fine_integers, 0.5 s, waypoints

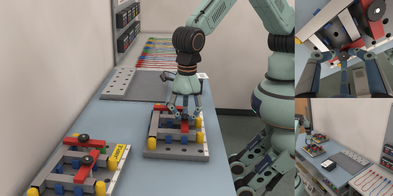R 397 402 942, -1 1 -100, -89 -46 1, 26, tips 0 -21 146, 18 10 146, -18 11 146. Base. Camera 425 1221 1370, 11 -91 -41, -99 -12 0
39651,40240,94196,-26866,16274,185,2615,0,-2100,14647,1839,1013,14632,-1814,1104,14648,0,0,0

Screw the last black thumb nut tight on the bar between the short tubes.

39651,40245,94278,-15381,27398,95,1131,0,-992,14140,444,320,13938,-506,200,13943,4,-8,-1
